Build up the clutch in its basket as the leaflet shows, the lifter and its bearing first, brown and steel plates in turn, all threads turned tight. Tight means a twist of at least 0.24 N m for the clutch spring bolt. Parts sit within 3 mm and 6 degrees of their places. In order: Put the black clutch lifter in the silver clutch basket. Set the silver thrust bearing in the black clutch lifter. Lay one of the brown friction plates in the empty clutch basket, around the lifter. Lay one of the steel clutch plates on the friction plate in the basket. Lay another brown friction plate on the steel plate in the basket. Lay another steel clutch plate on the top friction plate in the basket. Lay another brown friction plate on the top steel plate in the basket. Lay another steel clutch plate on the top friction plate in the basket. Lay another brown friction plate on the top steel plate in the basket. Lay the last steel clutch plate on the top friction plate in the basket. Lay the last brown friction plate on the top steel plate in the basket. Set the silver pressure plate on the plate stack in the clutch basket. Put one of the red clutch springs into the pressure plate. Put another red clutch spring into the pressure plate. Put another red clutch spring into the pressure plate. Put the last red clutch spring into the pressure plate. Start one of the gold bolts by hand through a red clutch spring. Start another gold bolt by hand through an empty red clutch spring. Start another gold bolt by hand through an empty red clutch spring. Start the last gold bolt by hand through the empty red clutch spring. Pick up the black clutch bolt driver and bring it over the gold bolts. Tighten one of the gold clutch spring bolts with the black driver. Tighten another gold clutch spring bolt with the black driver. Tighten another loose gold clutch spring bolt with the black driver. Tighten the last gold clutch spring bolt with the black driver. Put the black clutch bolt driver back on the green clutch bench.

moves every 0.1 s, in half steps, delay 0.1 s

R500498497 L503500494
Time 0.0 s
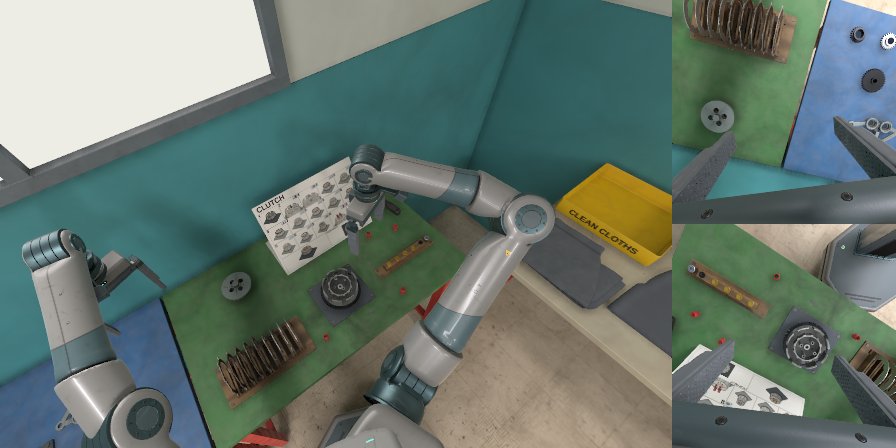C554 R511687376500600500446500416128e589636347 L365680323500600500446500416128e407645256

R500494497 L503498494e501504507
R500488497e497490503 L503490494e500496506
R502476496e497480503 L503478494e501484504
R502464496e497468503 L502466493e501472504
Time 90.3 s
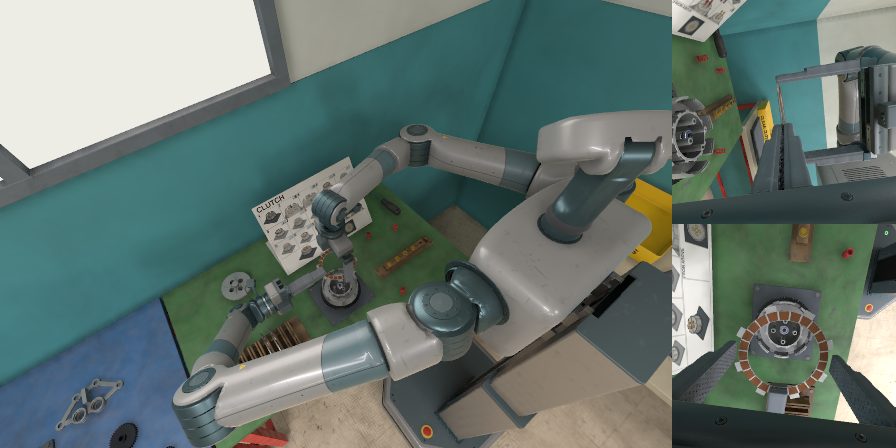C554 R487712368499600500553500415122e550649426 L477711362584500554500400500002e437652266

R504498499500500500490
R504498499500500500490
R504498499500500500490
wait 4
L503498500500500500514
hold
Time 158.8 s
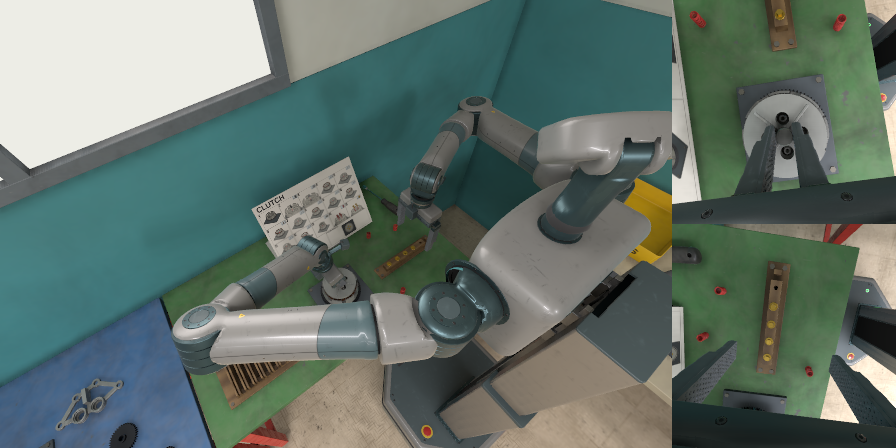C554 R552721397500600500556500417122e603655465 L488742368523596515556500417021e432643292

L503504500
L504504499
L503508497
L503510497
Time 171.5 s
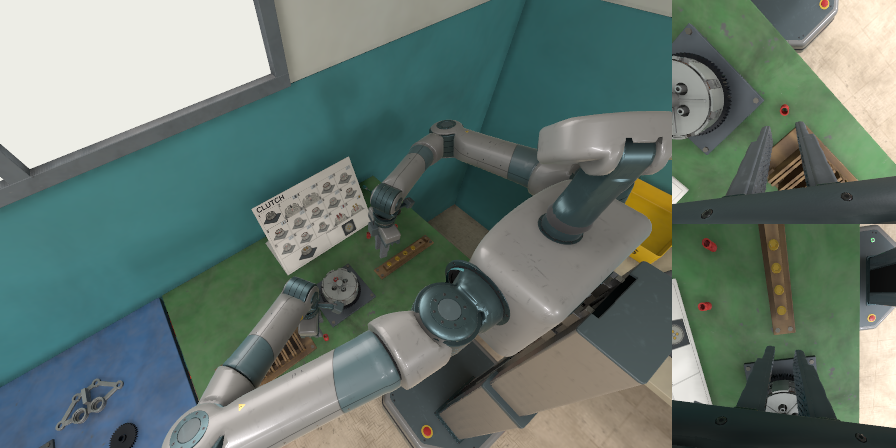C554 R526728388499600500533500406025e580665451 L472742328504600502496502400031e442643250

R640464550 L510582499497526508500
R634466547 L504544499
R598474534
R559486519 L501502499
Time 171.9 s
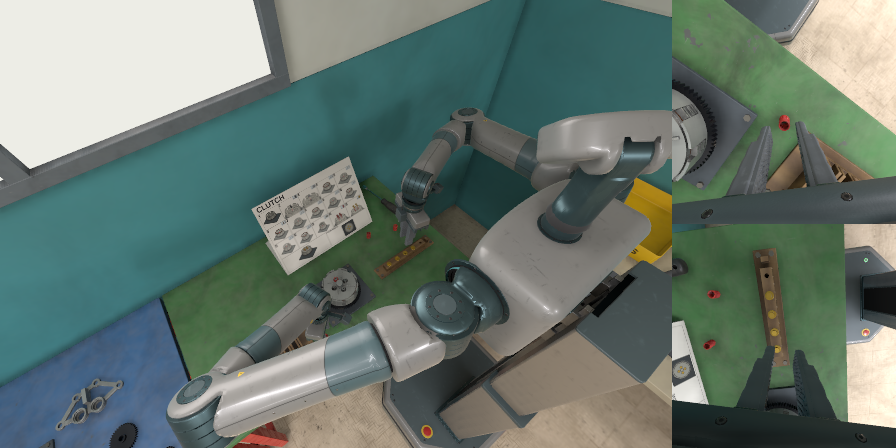C554 R547722396499600500533500406025e598662462 L474755328500600500481500402031e438648262

hold
hold
hold
hold
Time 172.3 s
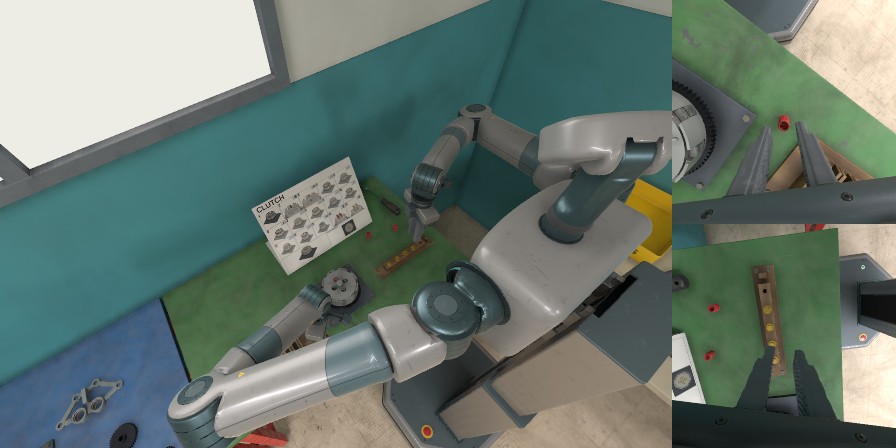C554 R552721397500600500533500406025e604661464 L474756328500600500481500402031e438648262

L504510499
L504524499e500520511
L504536499e498526510
L504536499
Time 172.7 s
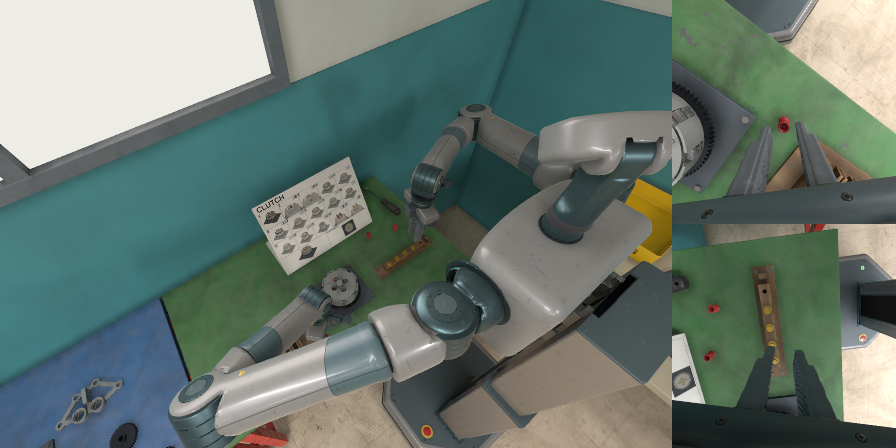C554 R552721397500600500533500406025e604661464 L474758328499600500481500402031e438649263

L504524499
hold
hold
L504498499500500500469
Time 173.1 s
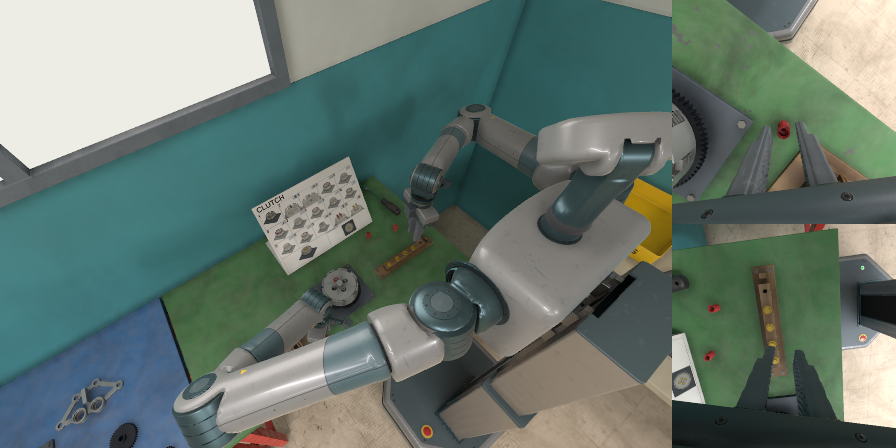C554 R552721397500600500533500406025e604661464 L474762328500600500481500402031e438652264

L503498500
hold
hold
hold
hold
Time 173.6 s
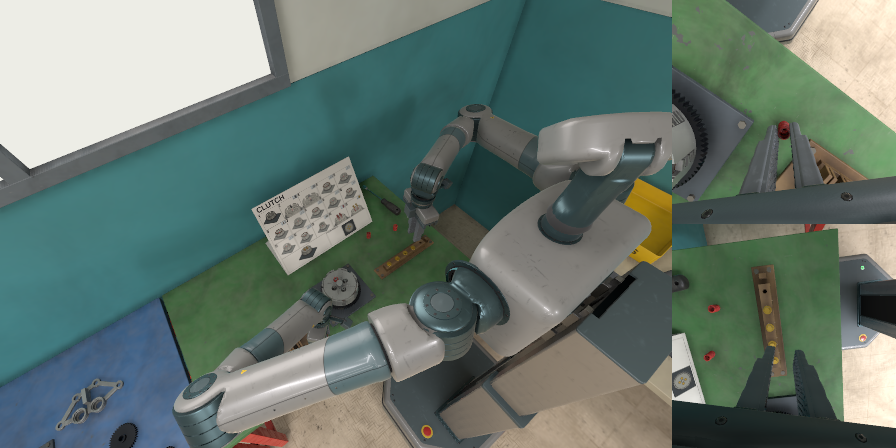C554 R552721397500600500533500406025e604661464 L474762328500600500481500402016e438652264

R494484505500506500500 L501470507
R483476516500512500500 L501440518500502500500
R458500540500528500500 L496416548500508500500
R436540560500542500503 L493408578500516500500
R418576577500554500500 L493408600500520500500
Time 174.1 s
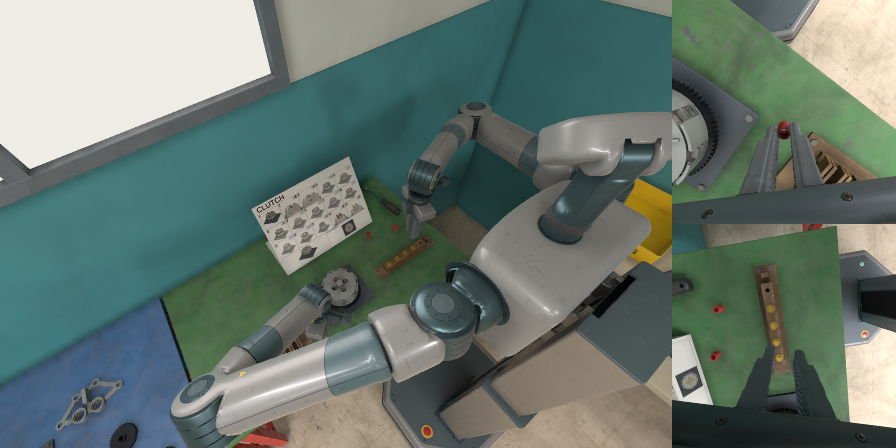C554 R549719399500600500528500404025e604659464 L474755330500600500480500402016e438650263

R410592585500558500500e500548489 L494410613500522500500
R407596588501560501500e491548484 L502418613500522500500
R407598588501560501500 L513428611500522500500
R407598585503560503500 L539452600500522500500
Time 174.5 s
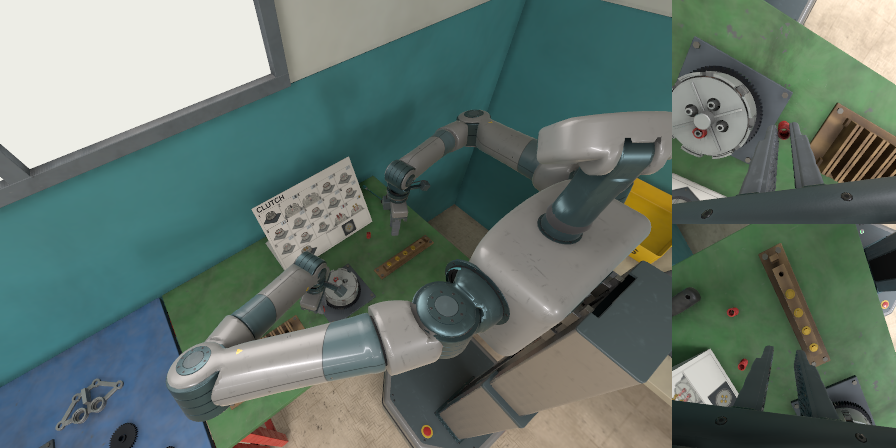C554 R536732412501600499498499400028e604666463 L472741347500600500469500405016e434645277

R408598583503558503500 L559478590500520500500e491490637
R423596573503550503500 L560508567500516500500
R439592557501540501500 L545524542
R465566536501526501500 L526524519
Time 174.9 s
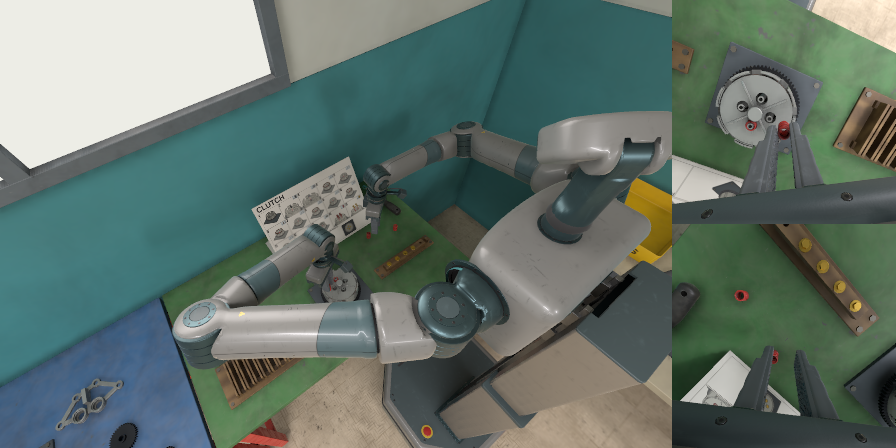C554 R521748426501600499467499406028e599674459 L479736362500600500458500409016e432643297

R483536516 L514514506
hold
hold
hold
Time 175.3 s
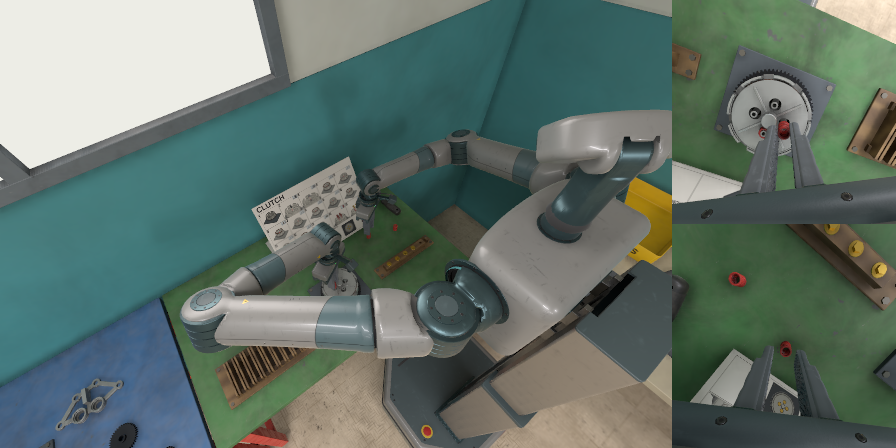C554 R516756430501600499456500410028e597679456 L482740364500600500457500410016e433645301

hold
L501500501
L500500500
L500502500
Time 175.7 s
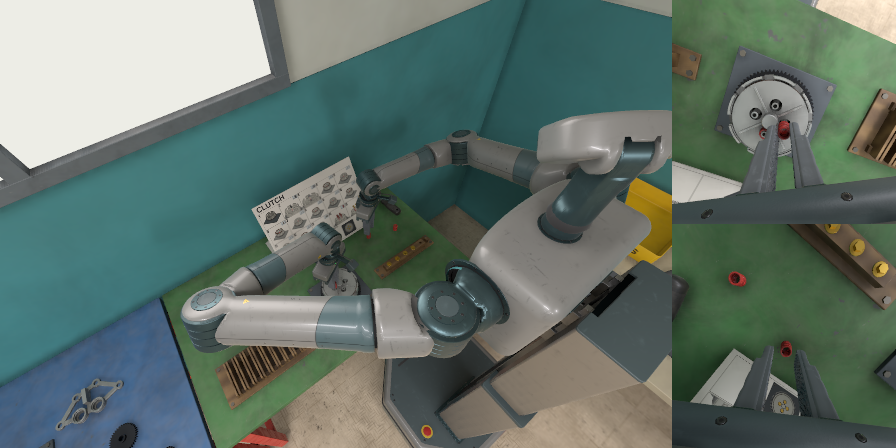C554 R516756430500600500456500410028e597679456 L482740365500600500457500410016e433645302

L500504500
L503504500
L503504500
L503504500
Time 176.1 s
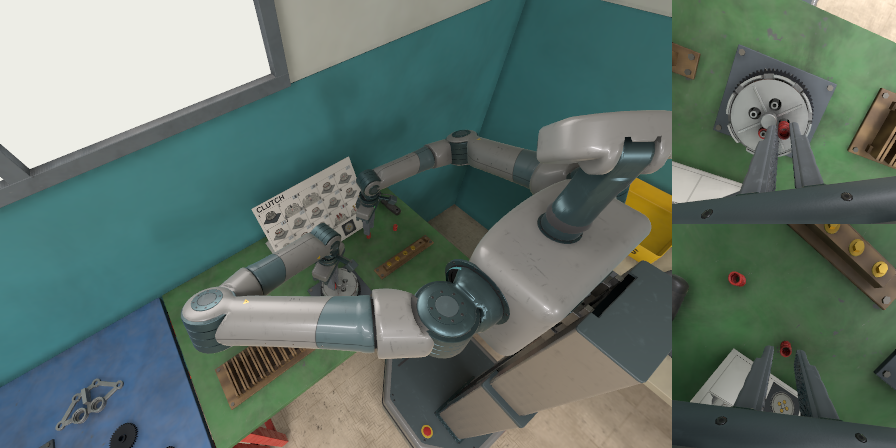C554 R516756430500600500456500410028e597679456 L482741365500600500457500410016e433646302

L503506500
L503506500
L503506500
L503504500
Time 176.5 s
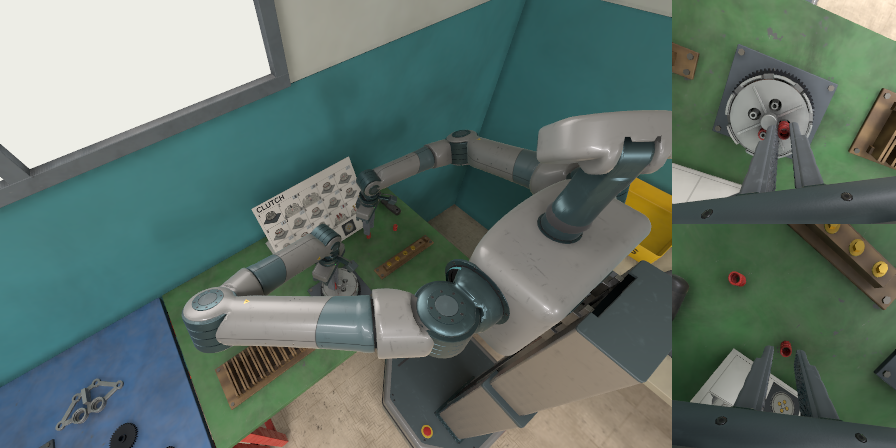C554 R516756430500600500456500410028e597679456 L482742365500600500457500410016e433646302

L504504499
L503498500
hold
hold
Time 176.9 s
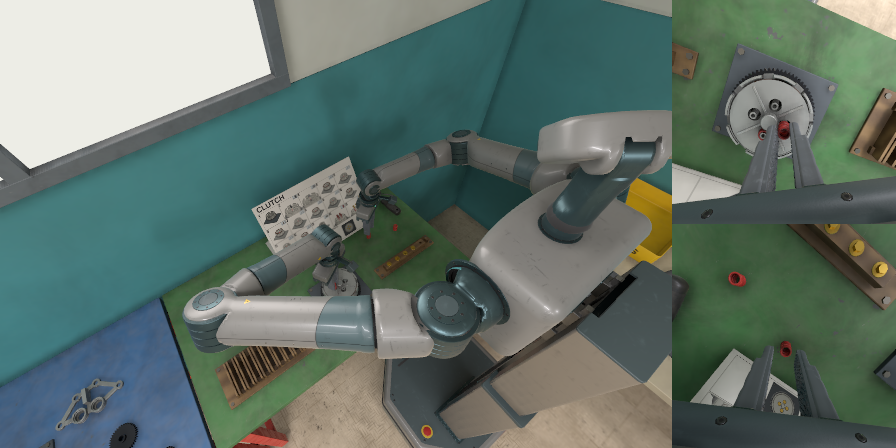C554 R517756430500600500456500410028e597679456 L482742365500600500457500410016e433646302

hold
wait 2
L503498497
L503498494
hold
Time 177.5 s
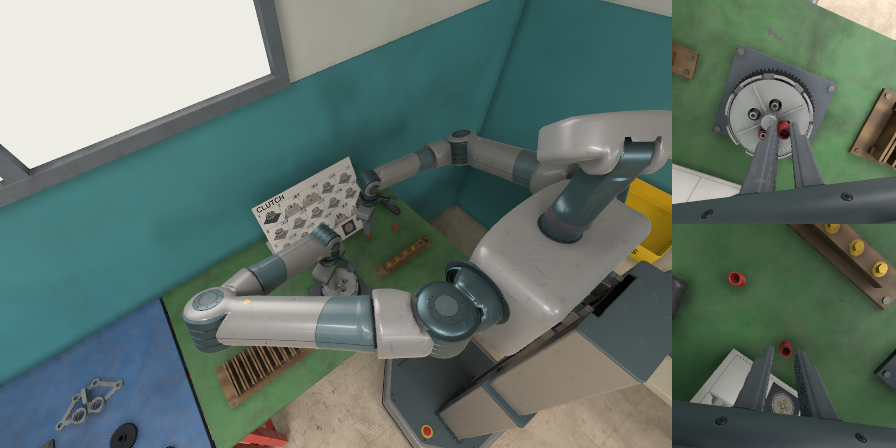C554 R516756430500600500456500410028e597679456 L482742365500600500457500410016e433646302

L506500497
hold
L506500503
L503498503
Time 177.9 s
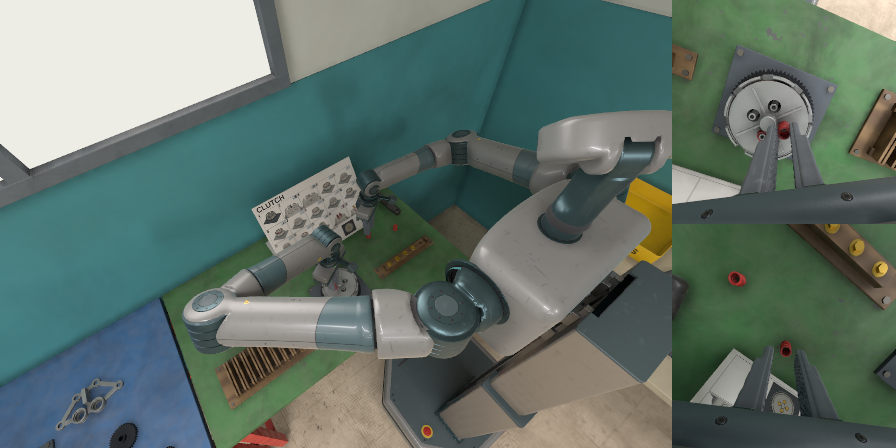C554 R516756430500600500456500410028e597679456 L482742364500600500457500410016e433647302

L500498503
L499498501
L499498499
L500500497
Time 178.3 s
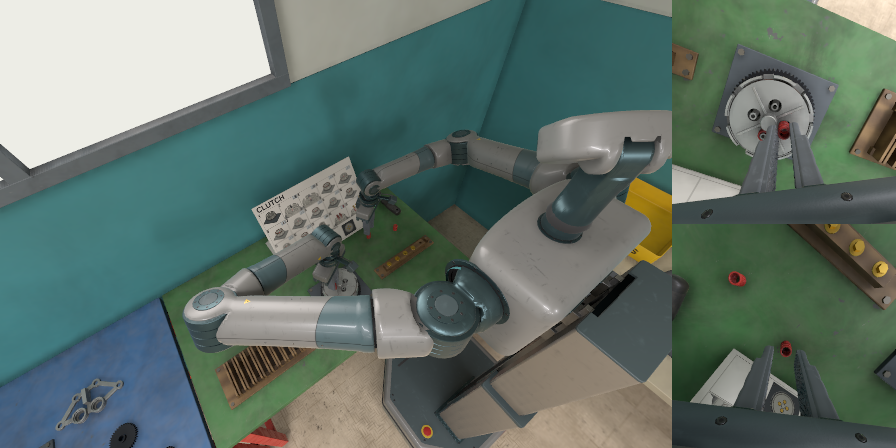C554 R516756430500600500456500410028e597679456 L482742365500600500457500410016e433647302

L503500497
L504502499
L504504499
L504506499
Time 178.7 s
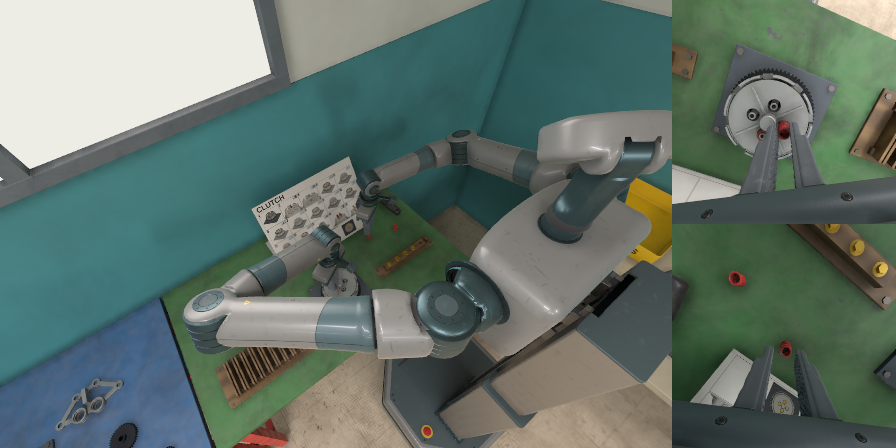C554 R516756430500600500456500410028e597679456 L482743364500600500457500410016e433647301

hold
hold
hold
L503498500
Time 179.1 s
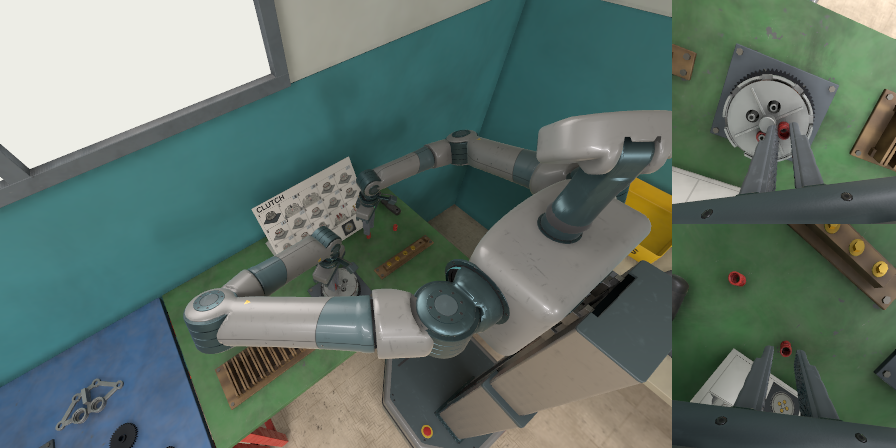C554 R516756430500600500456500410028e597679456 L482744364500600500457500410016e433647302

hold
L503498500500502500510
L503498500500502500509
hold
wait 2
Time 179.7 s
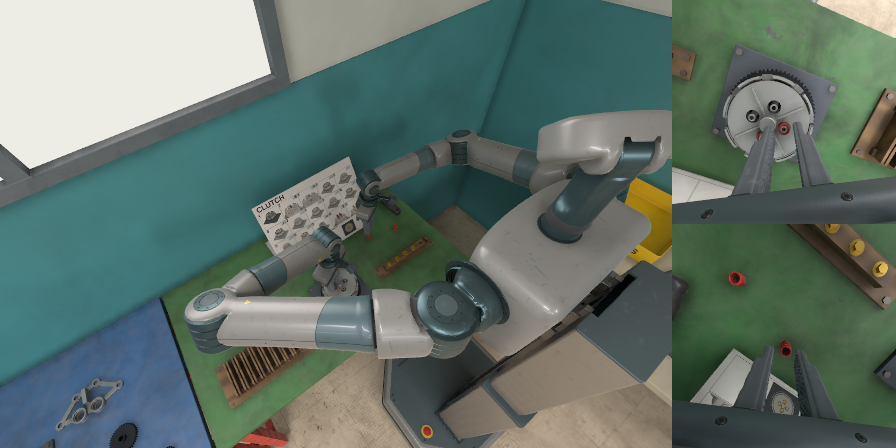C554 R516756430500600500456500410028e597679456 L482744365500600500456500410025e433647302

hold
R503512497
R502524496
R503534494
R502532496
R503522497
